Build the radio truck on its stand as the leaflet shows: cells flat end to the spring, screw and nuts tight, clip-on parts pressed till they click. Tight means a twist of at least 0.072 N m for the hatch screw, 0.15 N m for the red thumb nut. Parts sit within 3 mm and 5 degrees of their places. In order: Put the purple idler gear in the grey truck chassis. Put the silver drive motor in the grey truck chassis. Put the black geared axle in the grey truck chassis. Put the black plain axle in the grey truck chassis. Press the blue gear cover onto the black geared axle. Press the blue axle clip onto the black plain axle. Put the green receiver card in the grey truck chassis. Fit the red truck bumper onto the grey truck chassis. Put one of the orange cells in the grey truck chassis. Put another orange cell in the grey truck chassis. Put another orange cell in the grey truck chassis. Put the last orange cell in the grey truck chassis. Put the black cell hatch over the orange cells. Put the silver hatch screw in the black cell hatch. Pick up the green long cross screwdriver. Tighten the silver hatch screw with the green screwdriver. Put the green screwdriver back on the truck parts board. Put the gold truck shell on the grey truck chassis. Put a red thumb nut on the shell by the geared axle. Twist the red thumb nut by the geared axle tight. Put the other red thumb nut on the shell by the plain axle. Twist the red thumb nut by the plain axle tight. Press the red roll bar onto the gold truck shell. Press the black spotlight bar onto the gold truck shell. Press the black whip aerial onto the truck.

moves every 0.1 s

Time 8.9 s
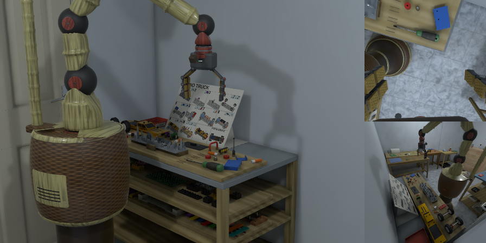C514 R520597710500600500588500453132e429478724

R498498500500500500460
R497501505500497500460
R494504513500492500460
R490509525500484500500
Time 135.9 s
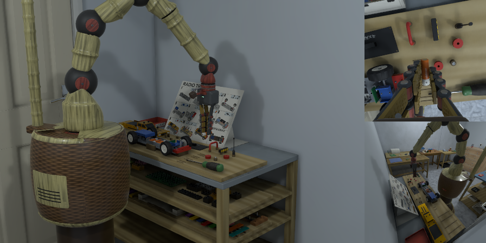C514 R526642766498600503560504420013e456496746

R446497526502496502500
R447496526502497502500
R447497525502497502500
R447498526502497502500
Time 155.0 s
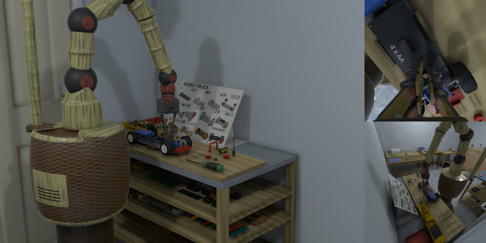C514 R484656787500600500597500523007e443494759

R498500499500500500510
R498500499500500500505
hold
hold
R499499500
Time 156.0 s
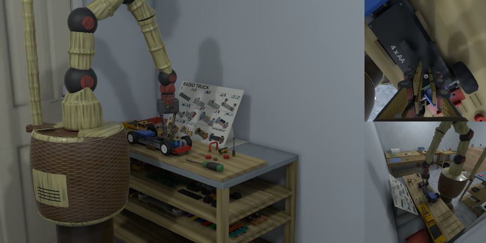C514 R484655787500600500597500523013e443494759

R506473490501498500500
R513473480503496501537
R522480468504493502500
R528490460505491502500
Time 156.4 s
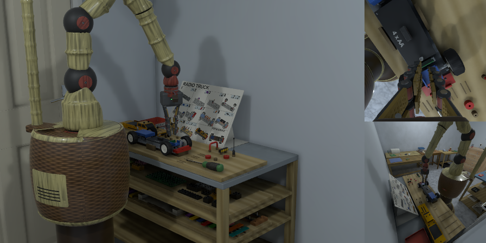C514 R489646779499600504596500528013e440488750

R531498457505491502500
R530502456505491502500
R530503456505490502500
R529503456505490502500
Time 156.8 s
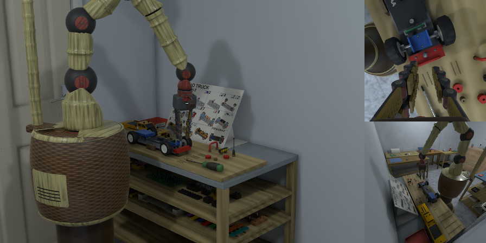C514 R502646762495599512591500541030e448491740

R530502456505490502500
R529502456504491503500
R530502456504491503500
R530503456504490503500
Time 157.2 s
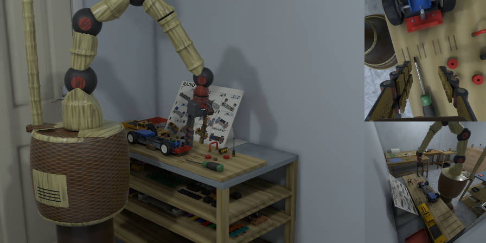C514 R515647743488597519585500553050e459497730

R529503456504490503500
R529503457504491503500
R528503458504491503500
R527505460503491503500
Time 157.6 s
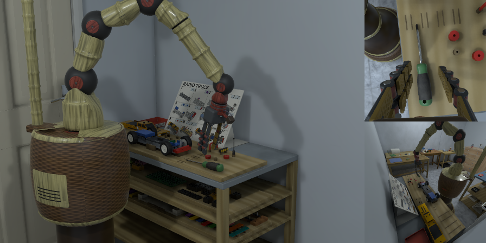C514 R528649726480595523576500564050e471505719

R521508468502493502500
R514509479502496501500
R505506490501498500500
hold
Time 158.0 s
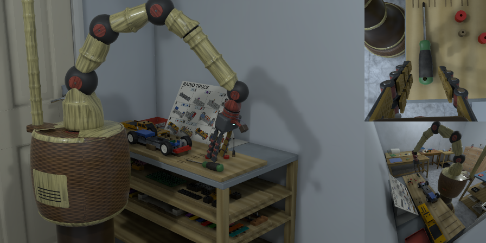C514 R534653716476594525572500570050e478513713

hold
hold
R498504502
R496511504500501500500
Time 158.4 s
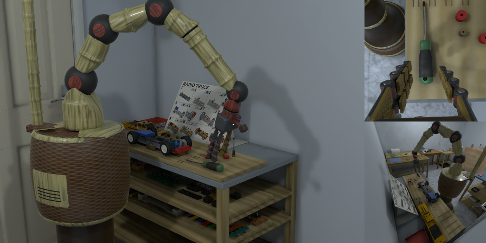C514 R534653716476594525571500570050e478513713

R494515506
R493515506501501500500
R494513505
R494512504
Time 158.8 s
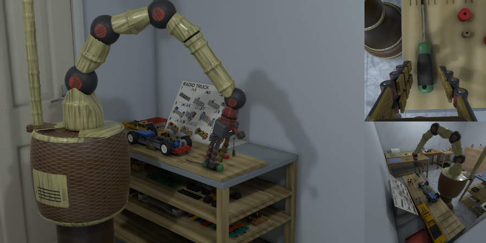C514 R532660718476594526572500569050e480516714

R496510503
R496510503
hold
R498501500
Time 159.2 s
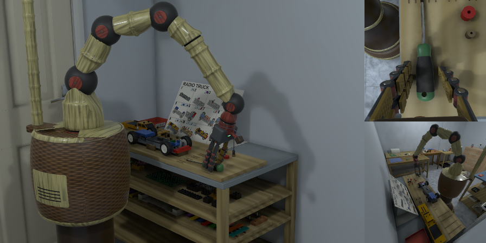C514 R531665720476594526572499569050e481519714

hold
R498498500500500500460
R499498500500500500460
R499498500500500500460
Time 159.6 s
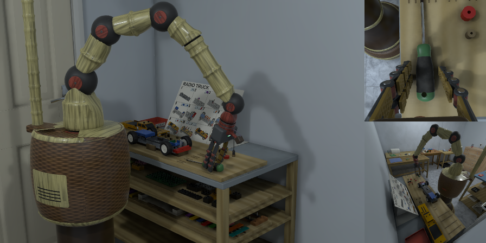C514 R531665720476594526572500569050e481519714

hold
R499498499500500500460
R499498499500500500460
R499498500500500500466
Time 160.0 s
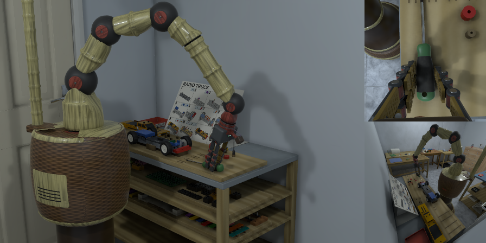C514 R531665720476594526572500569033e481519714

hold
hold
hold
hold
hold
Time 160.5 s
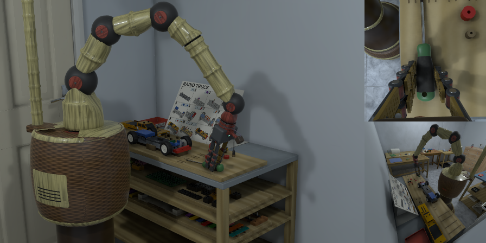C514 R531665720476594526572500569032e482519714

R498488499
R498475500499500499500
R498459504496502496500
R495451510492504492500
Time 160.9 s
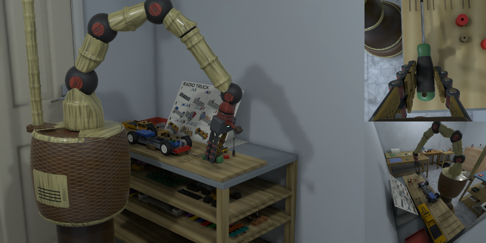C514 R531654721480595522574499568032e476512716

R493453518484507487500
R491461523478509483500
R491472524477509483500
R493480521480508486500
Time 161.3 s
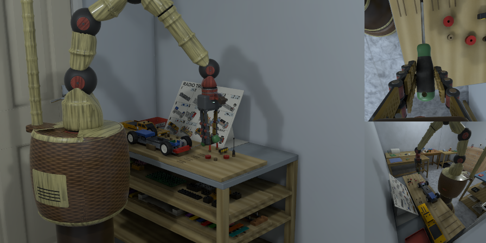C514 R528640729502600498581500559032e455494729

R494486518482508488500
R494486518481508488500
R493484520480508488500
R492483522478509487500
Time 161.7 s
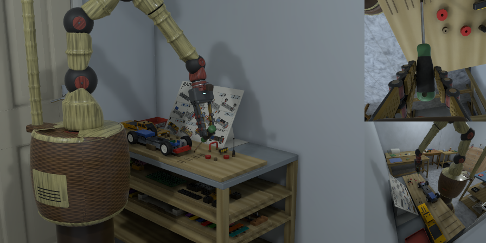C514 R525634738518592466587500549032e445492740

R491481524474510486500
R491479526471511486500
R491477528469512487500
R490478528468512488500
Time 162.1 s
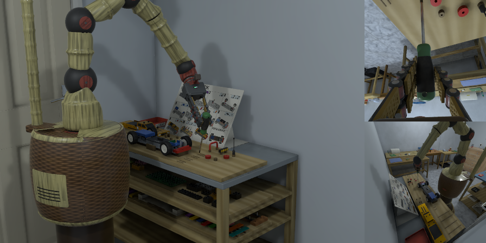C514 R521625749526566430594500534032e445499757

R488482528467512489500
R488489526469511490500
R489505520475509493500
R492518512482506496500
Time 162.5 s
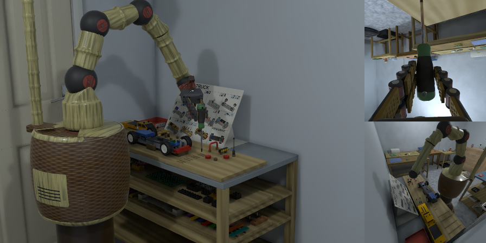C514 R518623759521534409597499522032e455516779

R494521504
R497516499497502500500
R498512498500501500500
R498511498
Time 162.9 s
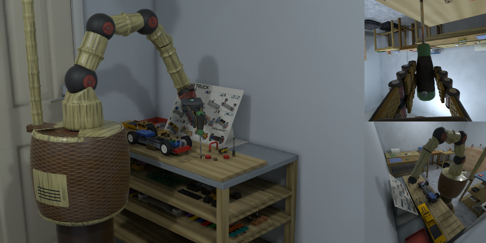C514 R517631760518526405598500519032e459526785

hold
R499501500
hold
Re505497505
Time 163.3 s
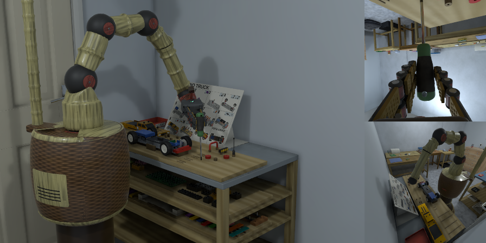C514 R517632760518526405598500519032e460528785

hold
hold
R498500500501500500500
R498497499
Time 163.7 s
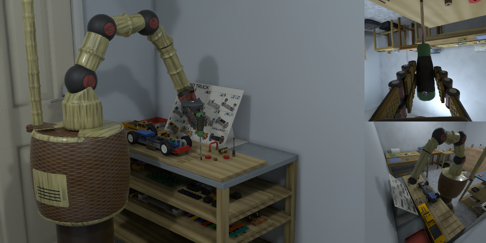C514 R517632760518526405598500519032e460527786

R499490499
R499484499
R499486500501501500500
R498494499501501500500
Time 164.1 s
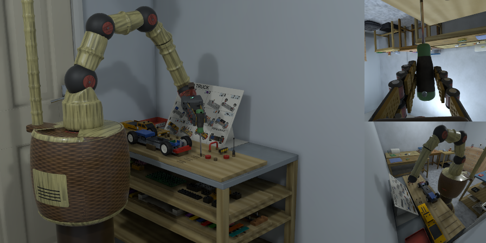C514 R517628760518527406598500519032e459524784

R499503500
R499509500
R499511500500500500500
R499508499
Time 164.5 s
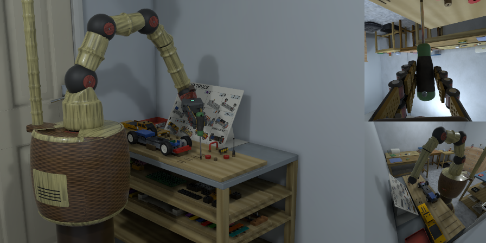C514 R517632760518527405598500518032e460526785

R498503499
hold
hold
R499502498
R499502498503500501500
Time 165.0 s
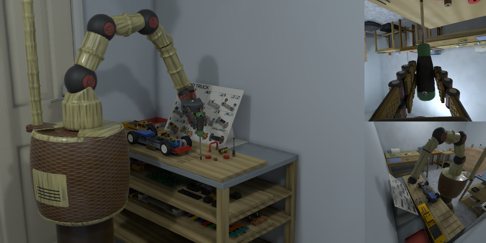C514 R517632760518527405598500519032e460527786

R499502498508500502500
R499502497516500503500
R499501497523500505500
R498501496527500506500
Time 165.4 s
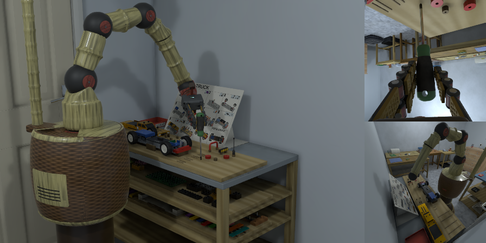C514 R517632760518543412598499519033e457518780

R497501495528501507500
R497501495528501507500
R498501496528501507500
R498501496528500507500
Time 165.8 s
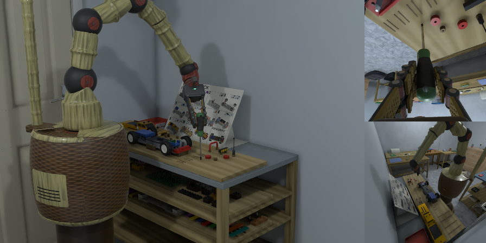C514 R517631759514571431598499519032e450502764

R497501496528500507500
R497502496528500507500
R497502495528500507500
R498503495526500506500
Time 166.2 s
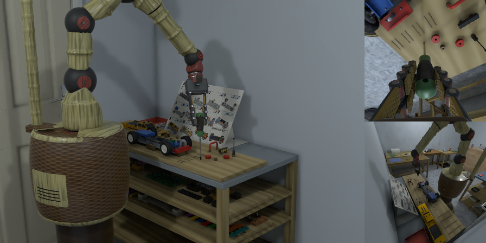C514 R518630758506594467598500519031e444492749

R498503496522500504500
R499504497516500503500
R498504498509500501500
hold
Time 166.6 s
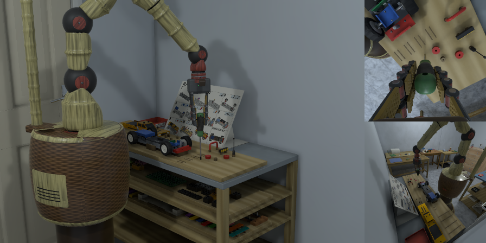C514 R518629757502599487598500519031e443490743

hold
R497495499
R497485500
R495470502502496500500
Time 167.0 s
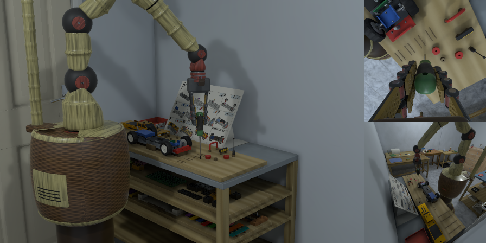C514 R518629757502599489598500519031e441488742

R489459507501490501500
R480460515501481501500
R473468521502473501500
R469479525503469502500
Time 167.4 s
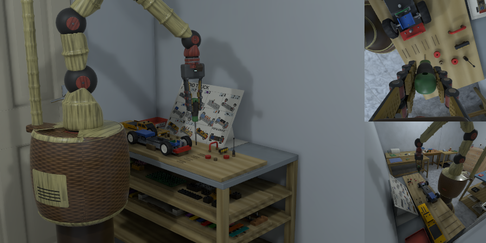C514 R511613762504600492591499542031e428482739

R469485526503468502500
R470488525502467503500
R470488525502467503500
R469489525502467503500
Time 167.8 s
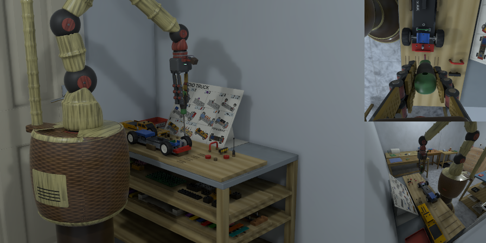C514 R499608773504600497562500578031e418479738

R469491525502468503500
R469500524502469504500
R472511522501471504500
R481520515501480503500
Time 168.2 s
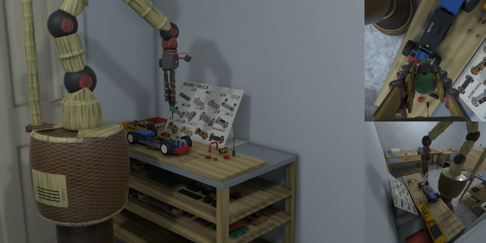C514 R488607782502600499528500596031e414478738

R491521507501490501500
R497514502
hold
hold
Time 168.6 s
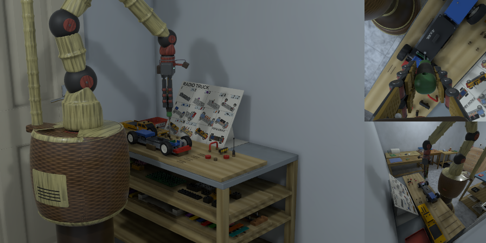C514 R484614785500600500514500599031e416479740

hold
R499504499
R499509500
R499510500
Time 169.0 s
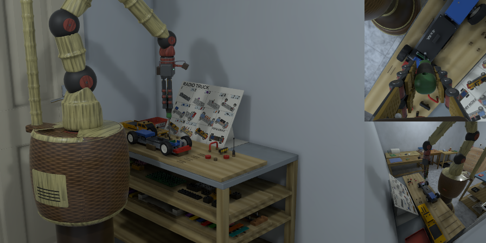C514 R484615785500600500515500599031e417480741

R499507500
hold
hold
R499501499500523500500
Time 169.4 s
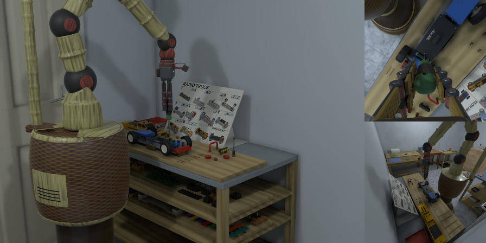C514 R484618786500600500515500599031e418480741

R500501499500546500500
R500501499500557500500
R499501499500558500500
R499501499500558500500
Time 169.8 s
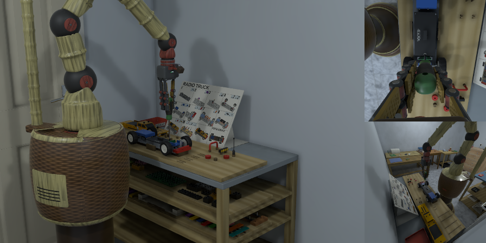C514 R484618786500600500576500565031e418480742

R499501499501558500500
R499501499501558500500
R499501499501558500500
R499501499500558500500
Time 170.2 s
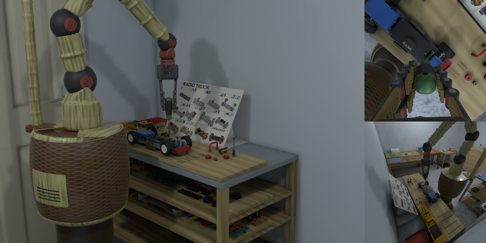C514 R484618786501600500599499489031e418480742

R499501499501559500500
R499501499501559500500
R499501499501558500500
R499501499501558500500
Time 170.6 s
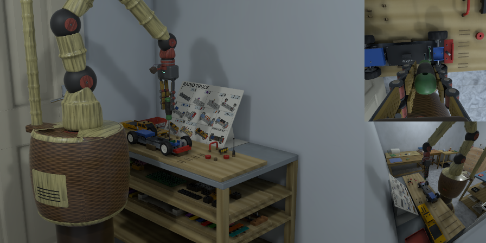C514 R485618786500600499559499419031e419480742

R499501499501558500500
R499501499501558500500
R498501499501559499500
R498501499501559499500
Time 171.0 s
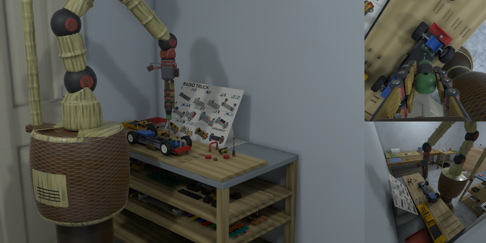C514 R485618785500600499481499402031e419480742

R499501499501558499500
R499501499501558500500
R499501499501558499500
R499501499501558499500
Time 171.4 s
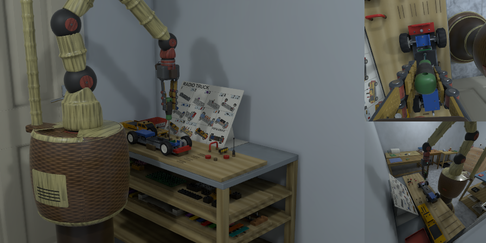C514 R484618785500600499415499447031e419480742

R499501499501554499500
R499498499501533499500
R499495499501505499500
R499495499501474500500
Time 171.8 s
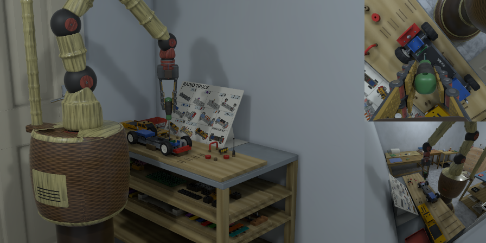C514 R484618785500600499400500493031e418480742

R499496499501451500500
R499498499500441500500
R500498499500439500500
R500499499500439501500
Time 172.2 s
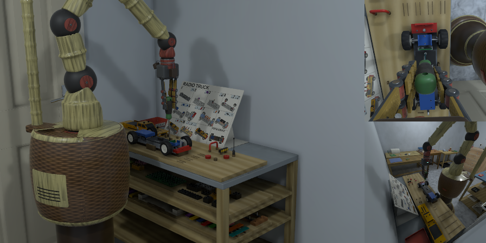C514 R484617785500600500435500424031e418479741

R500499499500438501500
R499498500500438500500
R499498500500439500500
R499498499500439500500
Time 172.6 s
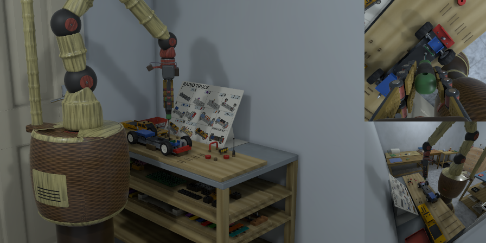C514 R484617786500600500517500401031e418479741

R499498499500438500500
R499498499500438500500
R499499500500438500500
R499499500500438500500
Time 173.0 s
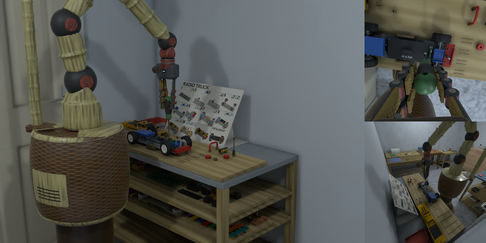C514 R484617785500600500587500450031e418479741

R499498499500439500500
R499498499500439500500
R499498499500438500500
R499498499500438500500
